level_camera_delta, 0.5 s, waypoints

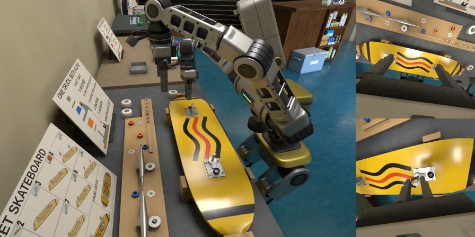R 41 480 898, 3 97 -23, -16 24 96, 25. L -54 303 678, 0 100 0, -17 0 99, 110. Base. Camera 645, 0 56 83, 100 1 0

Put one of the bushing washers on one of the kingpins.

R521514505500500499475 L499500500 B500500500
